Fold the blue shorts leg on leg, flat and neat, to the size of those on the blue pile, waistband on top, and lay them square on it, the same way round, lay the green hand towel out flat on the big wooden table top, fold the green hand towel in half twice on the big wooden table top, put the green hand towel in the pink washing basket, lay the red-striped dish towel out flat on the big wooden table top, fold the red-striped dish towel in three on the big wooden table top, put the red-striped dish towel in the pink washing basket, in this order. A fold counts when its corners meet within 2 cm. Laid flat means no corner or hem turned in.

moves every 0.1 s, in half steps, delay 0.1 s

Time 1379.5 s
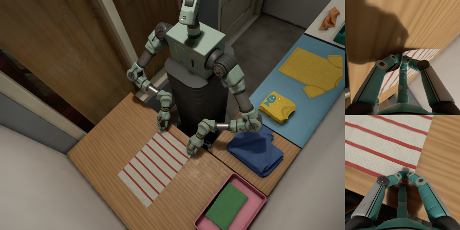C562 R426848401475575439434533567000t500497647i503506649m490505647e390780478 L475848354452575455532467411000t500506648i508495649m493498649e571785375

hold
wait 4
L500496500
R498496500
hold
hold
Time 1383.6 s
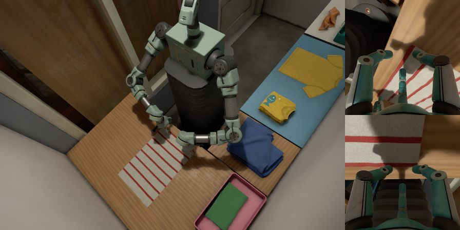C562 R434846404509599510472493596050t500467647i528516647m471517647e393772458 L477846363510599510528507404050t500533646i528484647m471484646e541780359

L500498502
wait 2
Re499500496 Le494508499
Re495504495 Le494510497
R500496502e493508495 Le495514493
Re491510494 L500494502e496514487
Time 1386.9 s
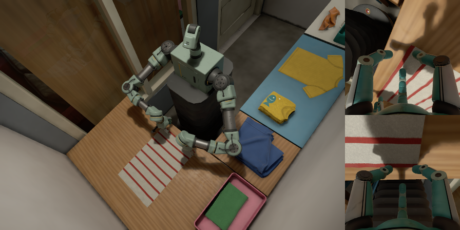C562 R433847403509599510472493596050t500467647i528516647m471517647e382783451 L476847362510599510528507404050t500533646i528484647m471484646e539795344

R494514497 L496512501
R496514497 L496512501
R498514500500500500500 L498512502
R498512500 L500514502
R500512502 L499512504
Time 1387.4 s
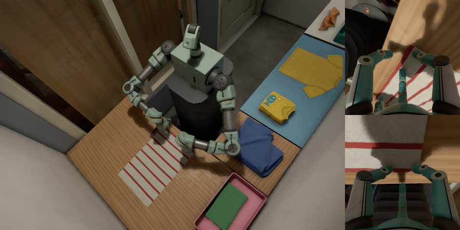C562 R432850402510599510472493596050t500467647i528516647m471517647e383786452 L475850362510599510528507404050t500533646i528484647m471484646e538797345

R500510502 L500510502
L500504502500500502500
hold
hold
hold
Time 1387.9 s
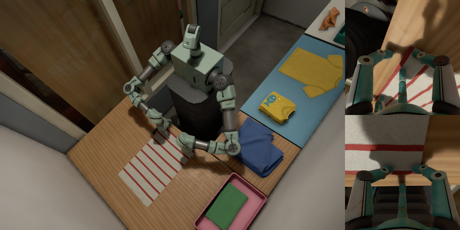C562 R432852402510599510472493596050t500467647i528516647m471517647e383787452 L475852362509599510528507404050t500533646i528484647m471484646e539799346

hold
R501500504t500500499 L499500504
R501502504 L501504504t500500501
R501504504 L501506504
L501508504
R500504502
R502504502 L501506504
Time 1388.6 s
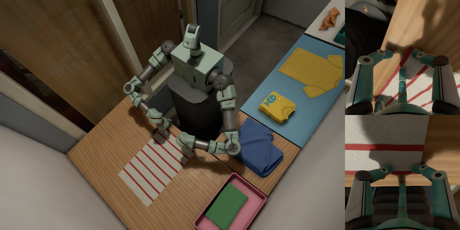C562 R432852403509599510472493596050t500467646i528516647m471517647e384787452 L475852362509599509528506404050t500533647i528484647m471483646e539799346

Rt500500501 Lm500500501
Ri501501500
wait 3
Rt500504500i497498500m505497499 L501506504502500498500t500495500i496502500m504503500
R502504502m505497500 L499506506
R502506498t500505500i496497500 L495506505t500495500i496502500m504503500
R503506496t500505500i497497500m504498500 L495504505t500495500i496503500m504503500
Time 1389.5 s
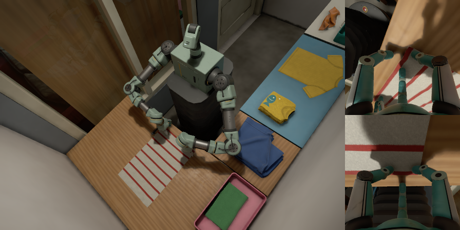C562 R432852402510599509472494596045t500470646i527516646m474515646e384787452 L475852362509599509528506404044t500529646i526485647m474484647e539799346

R503504496i497498500m504497500 L495504505t500496500i496503500m504503500
R503504496t500504501i497498501m504497500 L495504505t500496500i496503500m504503500
R501506496t500504501i497498501m504497500 L493506505t500496500i495502500m504503500
R501506496t500504501i497497501m505498500 L493504505t500497501i495502500m504502500
R503506496t500505500i496497500m505498500 L493504505t500497501i495502500m504502500
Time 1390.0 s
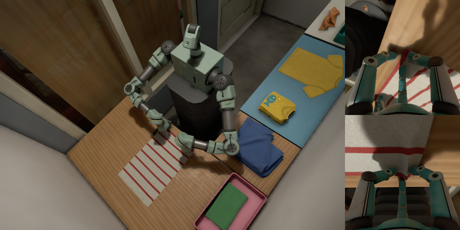C562 R433852400510599509472494596031t500477647i521514647m480511647e385787450 L474852362509599510528507404029t500521646i520489647m479488646e537799346

R503506496t500505500i496496500m505498500 L493506507t500497501i496503500m503502501
R503506496t500505500i496497500m504497500 L493506507t500496501i496503500m503502501
R501504496t500504500i497497500m504497500 L493504507t500497501i496503500m503502501
R500506498t500504500i497497500m505497500 L493504505t500497501i495503500m504502501
R501506496t500504500i497497500 L493504505t500496501i495503500m504502501
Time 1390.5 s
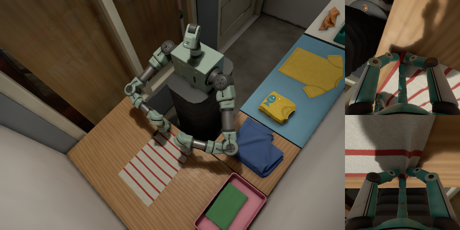C562 R433852399510599510472494596017t500485646i515510646m486508647e386788449 L472852363509599510528507404016t500515646i514492647m485491646e535799346

R503506496t500504501i497497501m505497500 L493504505t500496500i495503499m504503500
R503504496t500503501i497497501m505497500 L493506507t500496500i495503500m504503500
R503506496t500504500i497497500m505497499 L493506507t500495500i495503500m505504500
Rt500505500i496496500m505497500 L493504505t500501500i495502500
R503506496t500505500i496495500m505497500 L495506505t500501500i494503499m504505499
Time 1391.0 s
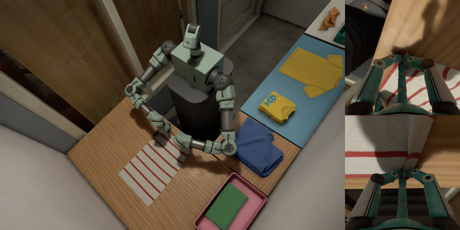C562 R434852397509599510472493596006t500490646i511510647m493504647e387787448 L470852363509599510528506404005t500510647i509495648m491492647e533799346

R502506498t500505500i500497500m505497500 Li493504499m505506499
Rt500506500m507496499 L499504504i494504499m505505499
R502506500t500506499 Li494504498m505505499
Rt500508495i490489494m512493492 L500506502i497502498m506505499
R500506502t500518488i476482484m525484480 Lt500493497i488507493m509507494
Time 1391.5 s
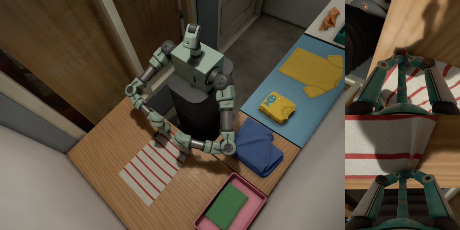C562 R434852397509599510472493596003t500495648i512511648m495504649e387787447 L470852364509599510528507404002t500513647i506497649m495495648e533799346

Rt500527480i465476471m534479466 Lt500483491i475514482m521514483
Rt500528480i466477470m536479465 Lt500474483i465519468m531520470
Lt500472482i463520465m533521468
Lm532521468
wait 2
R501498504 L502500502
R501492504 L504492503
R501482504 L504482503
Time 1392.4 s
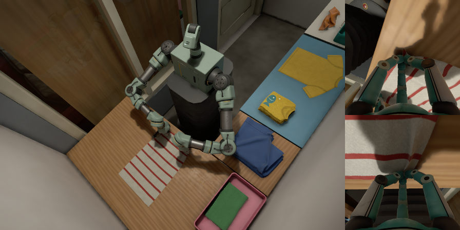C562 R434852397510599510472493596000t500495647i509509647m496503648e387787447 L470852364510599510528507404000t500511646i505499648m496495647e533799346

R501470504t500526482i469479474m533480469 L505470505
R503458509t500520487i475482482m527484478 L505458505t500478487i469516474m527518476
R504454511t500514492i482486489m520488486 L507454507t500484491i476512482m520514484
R506452513 L509450508t500487493i479510486m516512487
R506452513t500515492 L511452508
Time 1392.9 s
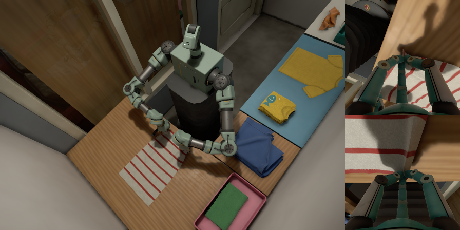C562 R435845398510599510472493596000t500494647i509508647m495503649e385783447 L471845364509599510528507404000t500511646i505499648m496495647e533795344

R508452513 L511452508
R508452513 L511452510m517512488
R510454514502500500500 L512452512
R510452516 L512452512e498472489
R511454516 L512454514
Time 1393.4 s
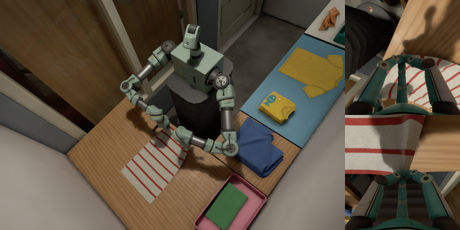C562 R436834400509599510472493596000t500494647i509508648m495503649e383773446 L473834366510599510528507404000t500511646i505499648m495495647e534785340

R511454516 L512454514
R512454514 L512454514
R513454516 L511454516
R513454516 L513454516
R515456519 L515456519
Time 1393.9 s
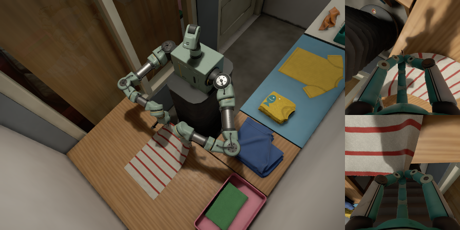C562 R439825404509599511472492596000t500494647i509508648m495503649e382764445 L476825369509599510528507404000t500511646i505499648m495495647e535778338

R513460516 L515458517
R513464516 L513464516
R510470512 L510470514
R508478512 L506478511
R505488507 L505486507
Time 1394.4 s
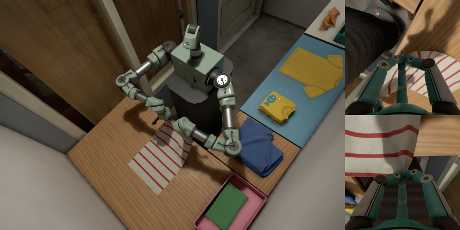C562 R442818406509599511472492596000t500494647i509508648m495503649e382758444 L479818371509599510528507404000t500511646i505499648m495495647e535771336

hold
hold
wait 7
B501500500
B507500500
B519500500
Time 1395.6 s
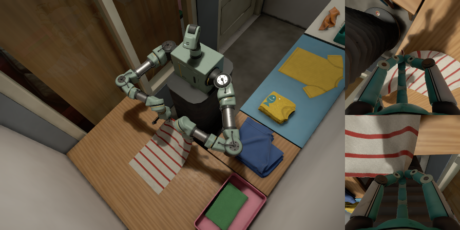C562 R442817406509599511472492596000t500494647i509508648m495503649e382757444 L479817371510599510528507404000t500511646i505499648m495495647e535771335

B531500500
B539500500
B540500499
B536500499
B526500500
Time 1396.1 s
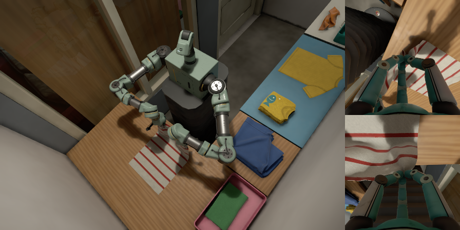C562 R429818393510599511472492596000t500494647i509508648m495503649e369758431 L466818358510599511528507404000t500511646i505499648m495495647e522771322

B513500500
R508492512
hold
hold
hold
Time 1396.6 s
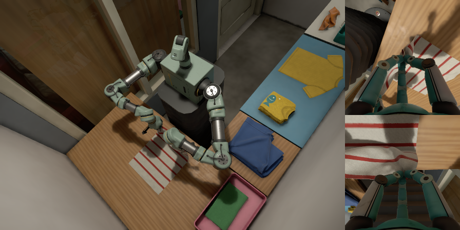C562 R428817391509599510472492596000t500494647i509508648m495503649e367757428 L465817356509599510528507404000t500511646i505499648m495495647e520771320

hold
hold
hold
hold
hold
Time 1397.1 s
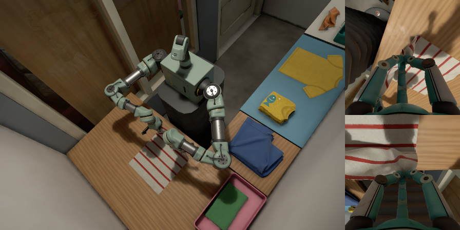C562 R427817390509599511472492596000t500494647i509508648m495503649e367757429 L464817355510599510528507404000t500511646i505499648m495495647e520771320

hold
hold
hold
hold
hold
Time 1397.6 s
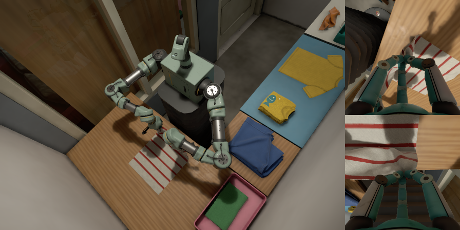C562 R427817390509599511472492596000t500494647i509508648m495503649e367757429 L464817356510599510528507404000t500511646i505499648m495495647e520771320

R498498500 L498498500
R493500495500500498500 L493500495502500498500
R488504488503500496500 L488504486503500496500
R482508485505500495500 L483508481505500495500
R479512480505500495500 L480512476505500495500
R476516476505500495500 L476514474505500495500
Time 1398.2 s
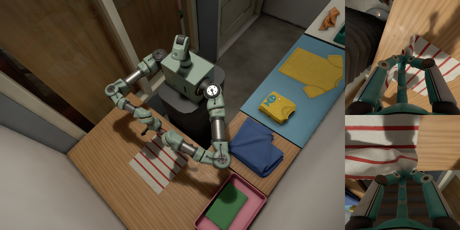C562 R425818388512598513472491595000t500494647i509508648m495503649e367759429 L462818353512599512528509404000t500511646i505499648m495495647e518772320

R476518474505500493500 L476516472505500495500
R476518476505500493500 L474516473505500495500
R475520478505500493500 L474518475505500493500
R473522477505500495500 L474520475505500495500
R474524475505500495500 L475524478505500495500
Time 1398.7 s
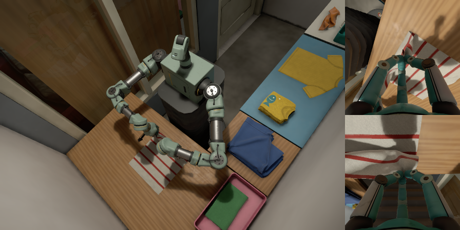C562 R419823382517597517471488595000t500494648i509508648m495503649e368765428 L456823346516597517529512405000t500511646i505499648m495495647e514774321

R476526476505500495500 L478526476505500495500
R477526478505500495500 L477526478505500495500
R479528480505500495500 L477528480505500495500
R479530482505500495500 L479530480505500495500
R479530482505500495500 L479530482507500493500e468528511
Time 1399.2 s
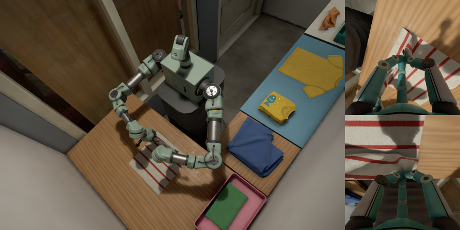C562 R414829377521595522471485594000t500494648i509508648m495503649e370770426 L451829341521595521529515406000t500511646i505499648m495495647e508778322

R481532483505500493500 L481530483507500493500e467530513
R483534483507500493500 L480532485507500493500
R484534485507500493500 L484534485505500495500
R486536487507500495500 L486536487505500495500
R488536490505500495500 L488538490505500495500
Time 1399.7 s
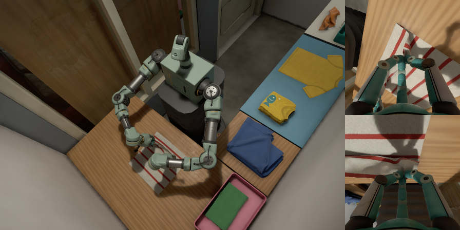C562 R410837373526593527470481593000t500494648i509508648m495503649e374776424 L447837337526593527530519407000t500511646i505499648m495495647e502784325

R489538492505500495500 L487536492505500495500
R491536494 L491534492
R494532497502500498500 L493532495503500496500
R496524497500500498500 L496524497
R498516500500500498500 L498518502
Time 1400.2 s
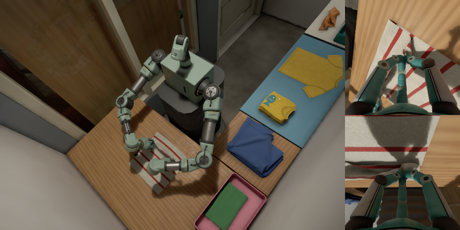C562 R408845370529591530469479593000t500494648i509508648m495503649e378781422 L445845335529591530531521407000t500511646i505499648m495495647e498789327

R498510502 L500508502
Ri482487488
R500498502
hold
hold
hold
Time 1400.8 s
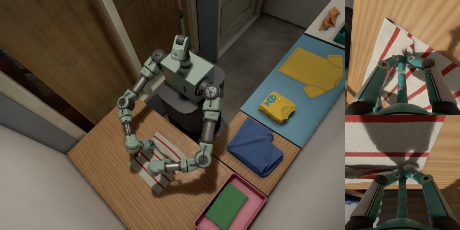C562 R408847370529591530469479593000t500494648i509508648m495503649e379782421 L445847334529591530531521407000t500511646i505499648m495495647e498790328

hold
R501492504 L501490504
R503484507 L503484507
R505474509500500502500 L505474507
R508466512497500504500 L509466510498500502500
R512458514 L512458514
R515454519497500504500 L515454519497500504500
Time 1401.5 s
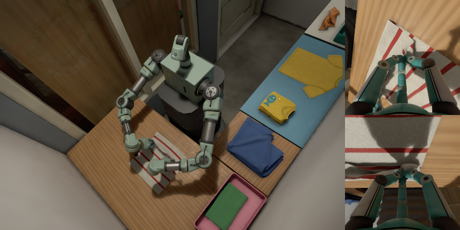C562 R409843371528591530469479593000t500494648i509508648m495503649e376779422 L446843335529591530531520407000t500511646i505499648m495495647e500786326

R517452521495500503500 L517454519497500504500
R518456523495500505500 L518456523495500505500
R520456526493500505500 L522456524493500505500
R524460528495500505500 L524458528493500505500
R526460529493500505500 L526458529495500505500
